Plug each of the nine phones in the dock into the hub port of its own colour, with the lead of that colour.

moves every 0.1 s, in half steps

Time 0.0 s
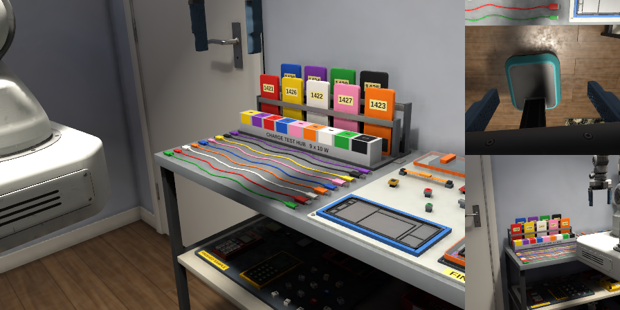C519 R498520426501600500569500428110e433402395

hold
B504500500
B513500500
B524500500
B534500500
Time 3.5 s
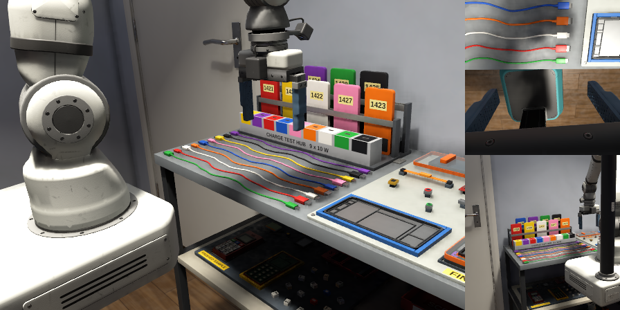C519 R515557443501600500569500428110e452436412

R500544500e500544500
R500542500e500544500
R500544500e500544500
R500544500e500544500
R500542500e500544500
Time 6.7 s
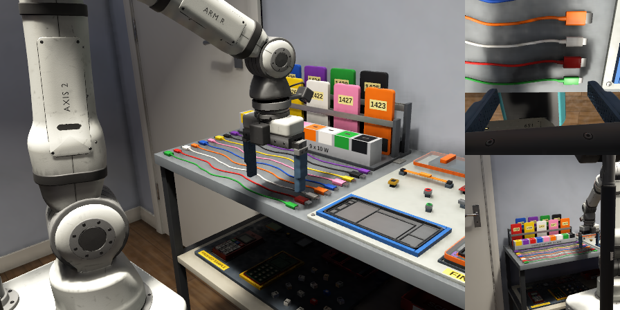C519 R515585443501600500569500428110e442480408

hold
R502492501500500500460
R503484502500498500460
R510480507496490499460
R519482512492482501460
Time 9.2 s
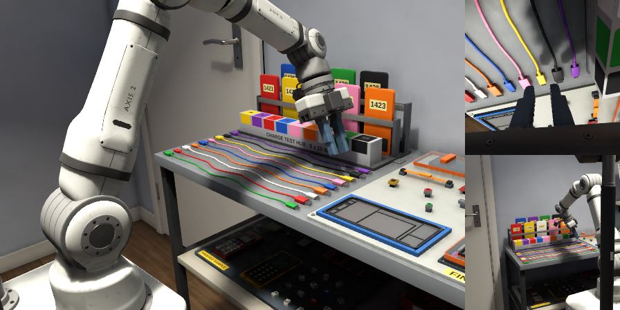C519 R552581468523590463588496547018e473491435

R525522516490472500500
R518528513490478500500
R510522507494486501500
R503514502497492500500
hold
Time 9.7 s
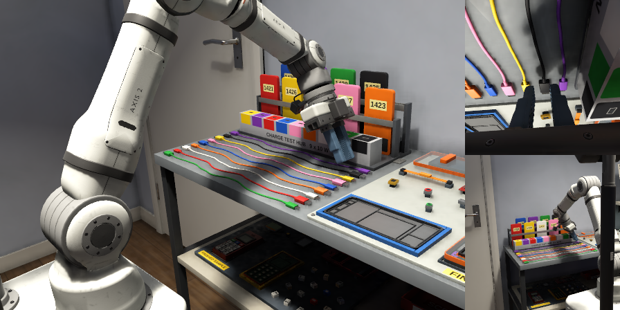C519 R556587471530587462578500562018e475494439

hold
hold
R508502493
R512508487500498500500
R521516478
R521520476
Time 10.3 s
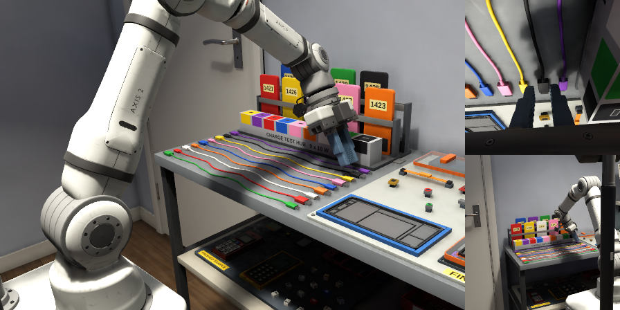C519 R558588468530587462578500563018e477494438

R520520480
R512518487
R505514494
R501508498501496498500
R503502500498484496500
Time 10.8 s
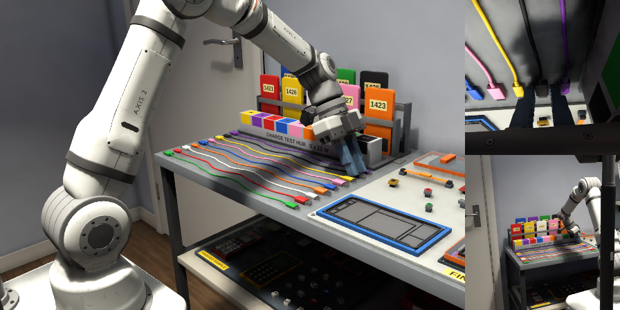C519 R561592465531587463577500564018e479495438

R504498501495472494500
R503498502490474490500
R500498503487482488500
R500498503488488486500
R502498501486490485500
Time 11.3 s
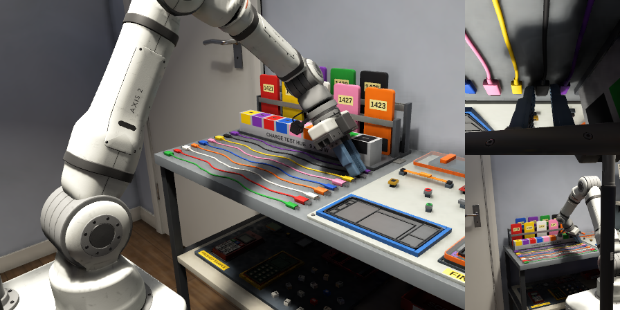C519 R562592466545581462565500576018e476494438

R500498500483494480500
R497498500477498473500
R496498502475500469500
R499498502477500471500
R502500501484500481500
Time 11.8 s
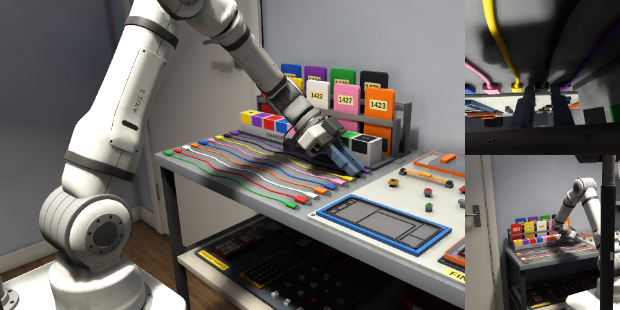C519 R561592466562561450563500578018e475496444

R500502500
hold
R498502499500500500500
R500502500500500500481
hold
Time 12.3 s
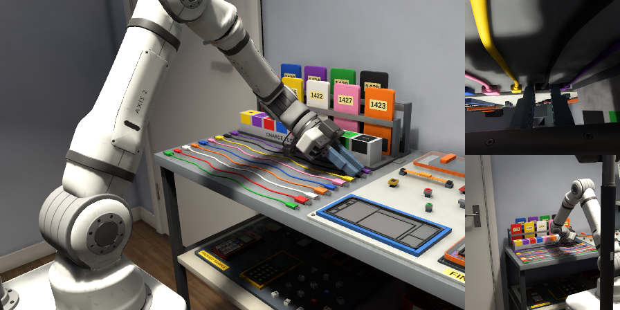C519 R561592466564557449563500578019e476497446

hold
R498502499
hold
hold
R498494499502502501500
R498486499504504501500
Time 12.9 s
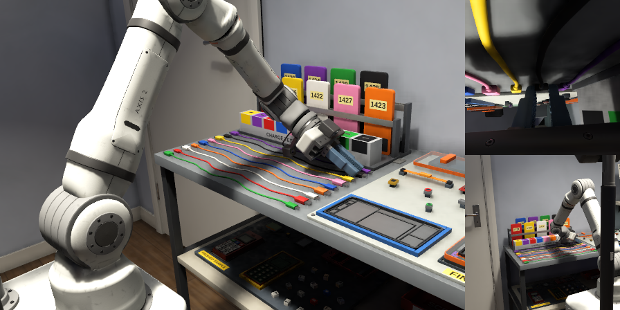C519 R561592466564557448563500578015e476497446

R500472500510508500500
R498464499517512500500
R498460499524518501500
R497460498530522500500
R497462498530524500500
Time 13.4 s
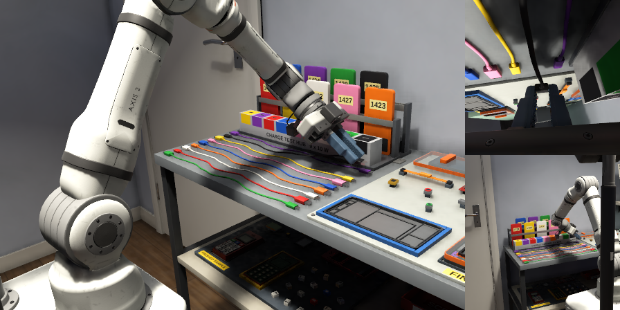C519 R561583466557566451572488568015e472493440

R496462499530526500500
R497462500532526501500
R497462500532524501500
R497462498530524500500
R497462498530524500500
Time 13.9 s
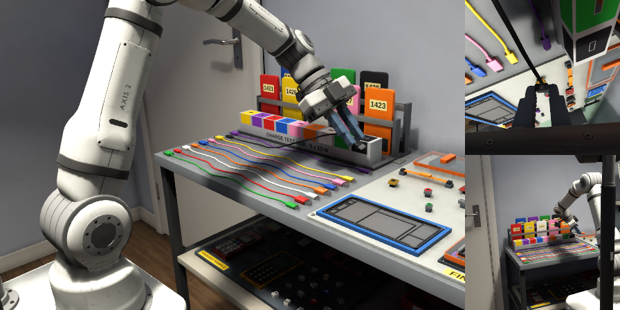C519 R560573466547578460585472545015e469489433

R497464498532524501500
R496462499533524499500
R497462500531526498500
R498464503530524500500
R501466508532524501500
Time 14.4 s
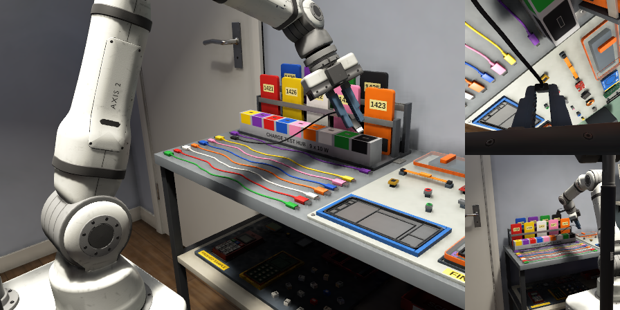C519 R559564466540587473591463517015e465486427

R503466512532524501500
R504466515530524500500
R504466515530524500500
R504466515531524498500
R504468515533524499500
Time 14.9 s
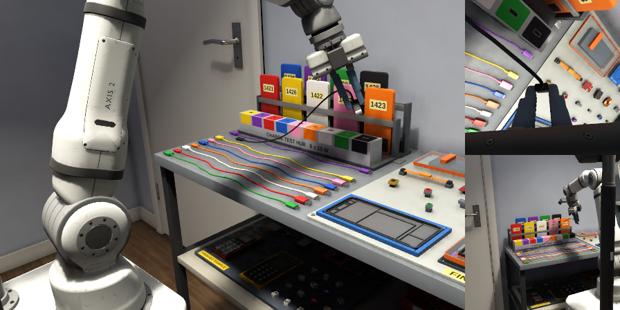C519 R560555469536593490592463487015e463485423

R505470516532524501500
R505472516532524501500
R508488516530526500500
R510502517531526498500
R511518518533524499500
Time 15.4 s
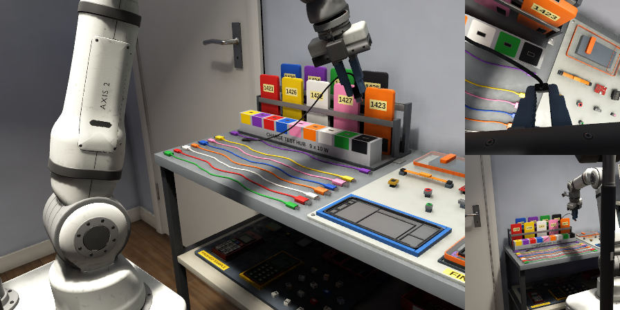C519 R561550473536593506586469460015e462484421

R513524520532524501500
R513528520532524501500
R513530520530524500500
R514530518531524498500
R514532518530524500500
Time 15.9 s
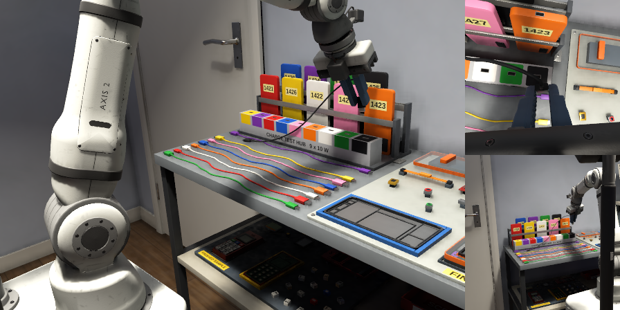C519 R565558478540588525574486434015e463484420

R512544517527522500500
R512550514526518499500
R510546510518514499500
R511536506513508500500
R505522504
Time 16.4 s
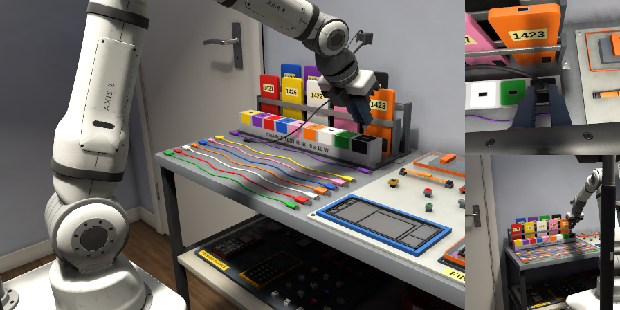C519 R568568482544583535564499423015e466486421

R502512501
hold
R500500500500502500500
hold
hold
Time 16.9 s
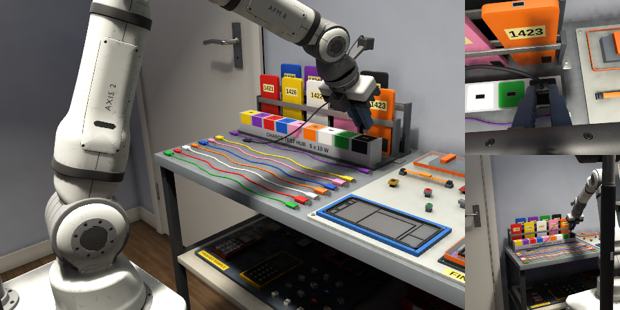C519 R569570482545582536563500422015e467486421

R500506500
R499512502
R499514502
R500510500
R500508500
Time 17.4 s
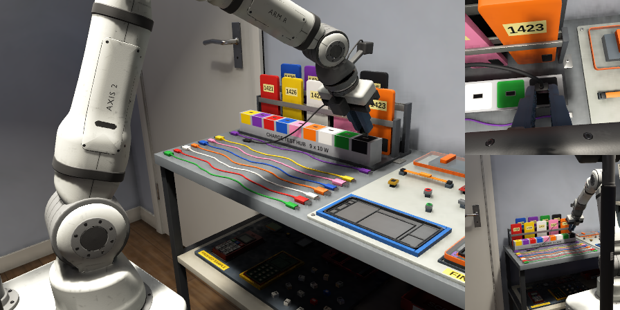C519 R568573482545582536563500422015e468486421

R500510500
R500512500
R500514500
R500520500
R502526501
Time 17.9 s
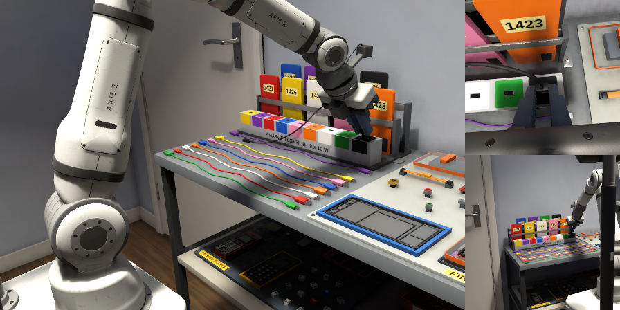C519 R568574482545581536563500422015e468486422

R502532501
R502536501
R502532501
R502526501
R502516501
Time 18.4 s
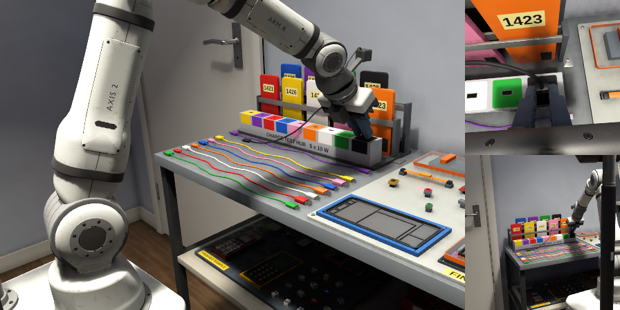C519 R569576482546580537562500422015e469486422

R500504500
R500500500
R500496500
hold
hold
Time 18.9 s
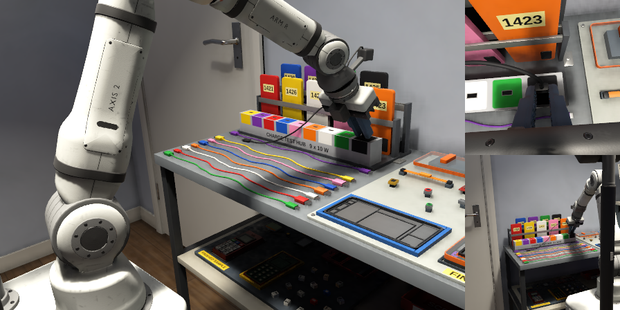C519 R569576482545582536563500422015e469487422

R500496500500500500513
hold
hold
hold
hold
hold
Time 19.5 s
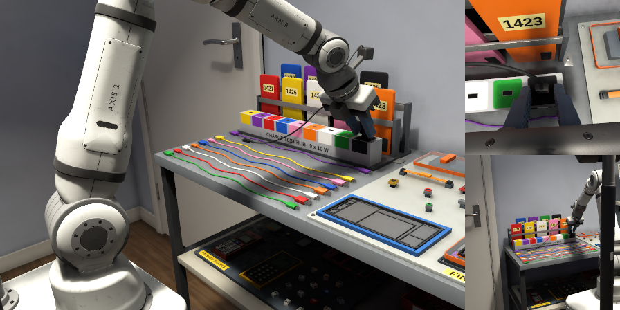C519 R569575482545582536563500422028e469487422

R494490495500500500491
R486478489
R474456481500506503500
R466446479501514506500
R453452493502522511500
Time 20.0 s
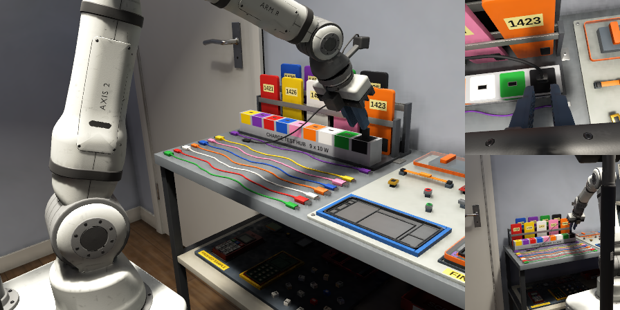C519 R564568479545583534559501419019e462484418

R446470509501530516500
R443490527501534518500
R441500539501536518500
R439508545501536518500
R438510546502536517500
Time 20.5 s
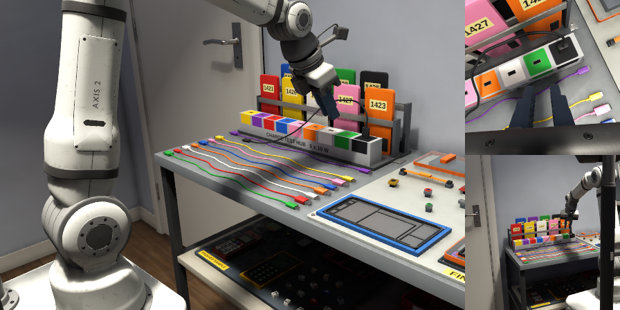C519 R549565486540589523533510406019e456483419

R437510545502536517500
R437510545503536520500
R438510546503536520500
R439510545503536520500
R439510545502538517500
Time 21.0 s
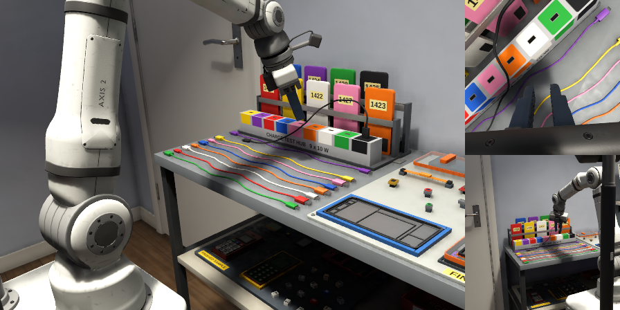C519 R533567497531594514500514401019e455484424

R441514546502538517500
R446518552503536520500
R454520555503536520500
R459524559503536520500
R460526560502536517500
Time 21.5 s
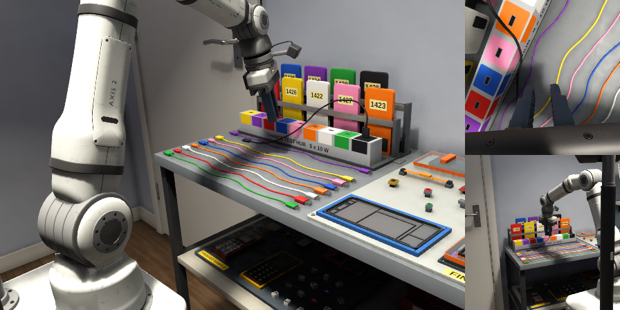C519 R520572511519598507466514407019e458487434

R460528560502536517500
R462528561504536518500
R462528561504536518500
R463526560504534518500
R465528557502534517500
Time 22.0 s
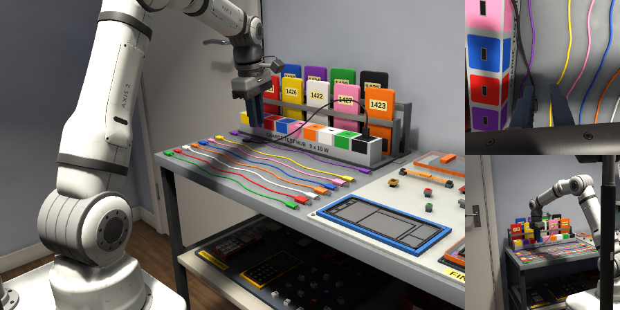C519 R511578525507600506439509421019e462492447

R470530550502534517500
R483536540501530516500
R497536525503524512500
R504528511502516507500
R502514504502508504500
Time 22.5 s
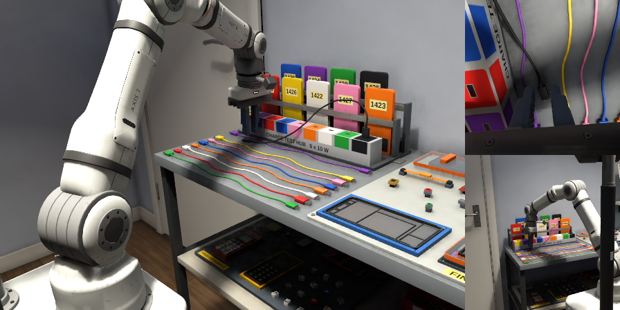C519 R507587535495600507420501440019e466498455

R502504501
hold
hold
hold
R494504505
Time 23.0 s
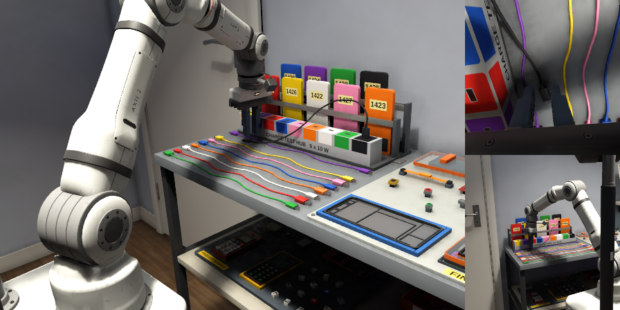C519 R507588535495600507419500441019e466498455

R489508512
R482516517
R483518520
R485520516
R492516511
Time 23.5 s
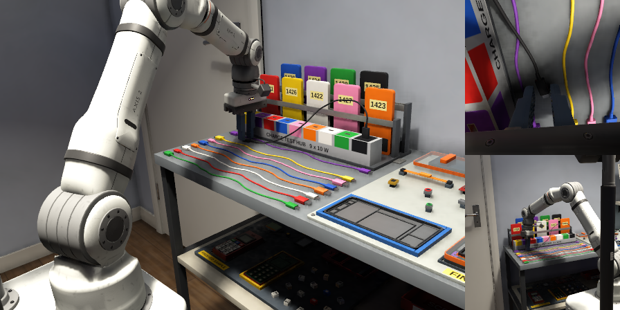C519 R503592539495600507419500441019e466500458

R495512504
R499506502
R500502500506506505500
R502498501513512510500
R502498501519516512500
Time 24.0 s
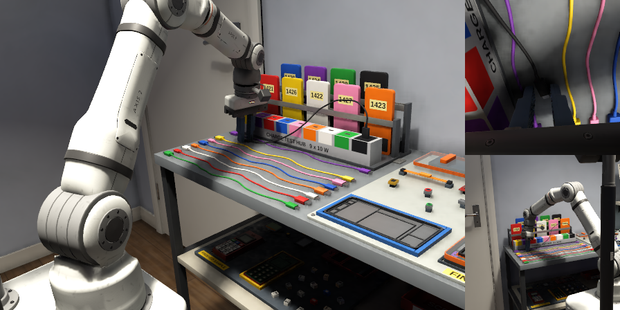C519 R503593540492599512417500444019e466500458

R500498500522516514500
R500498500528514516500
R500496500530512517500
R500496500530512517500
R503498500532514517500
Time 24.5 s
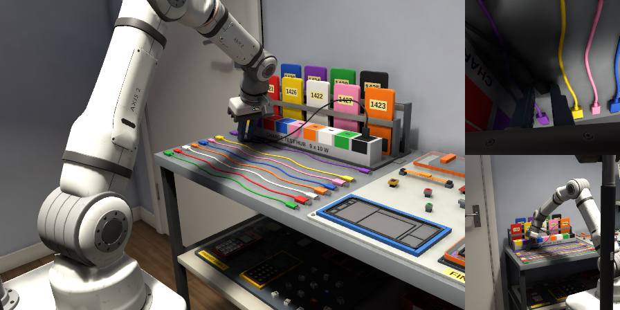C519 R503593540481590538410500456019e468496451

R503498500535512516500
R501496498534510515500
R501498498529508511500
R501498498523506509500
R501498498520504510500
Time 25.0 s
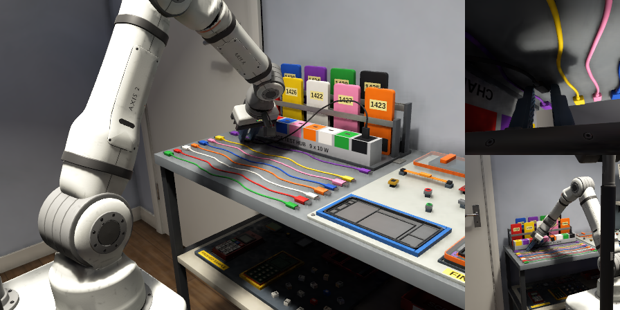C519 R504592540476576560407500462019e470494445

R500498500520504510500
R500498500521504508500
R501498498520504507500
R501498498520502507500
R500498500520502507500
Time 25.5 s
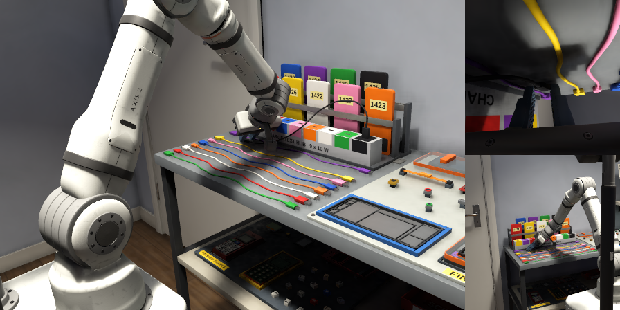C519 R504591539472561574406500465019e472495444

R500502500514502505500
R498504499
hold
hold
hold
R498504499499498502481
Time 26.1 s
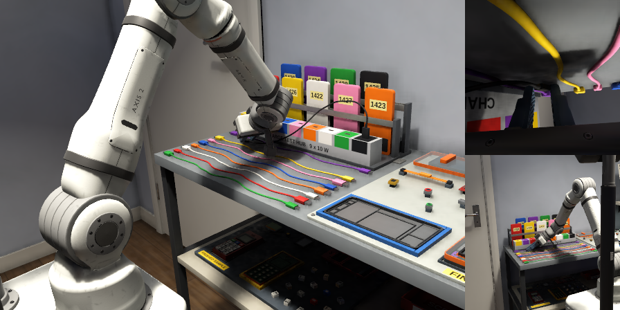C519 R504592539472557578406500466019e474495444

hold
hold
hold
hold
hold
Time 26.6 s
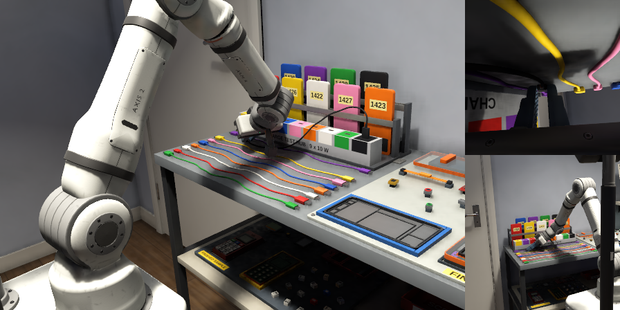C519 R504592539472556578406500465011e474496444

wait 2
R498496499497498498500
R500484497496496495500
R504466488496492489500
R511454476495486484500
R519448464492480477500
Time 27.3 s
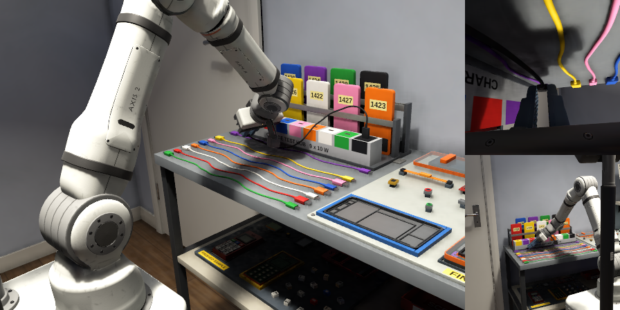C519 R505587538472560575408504462011e471493441

R524446458493476472500
R523444455493474470500
R522444454491474468500
R525446453491474468500
R525446453490474470500
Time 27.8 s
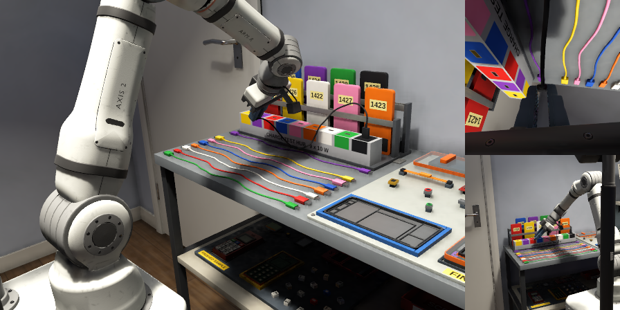C519 R511572526474573563423525441011e466488432

R526446455491474471500
R528446456493474470500
R533448459491474468500
R537448463491474468500
R544452468490474470500
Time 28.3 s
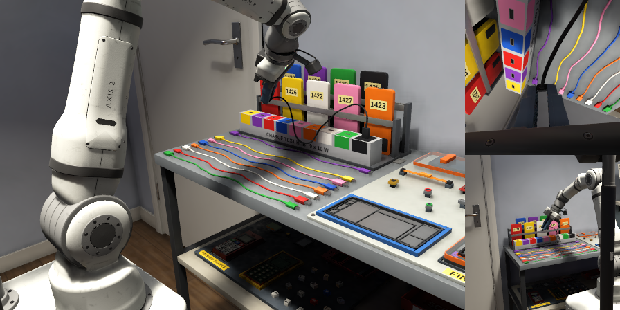C519 R519558515482583552448537423011e461485426

R548452469491474471500
R550452470491474471500
R548452469491474468500
R548452469491474468500
R547452470491474468500
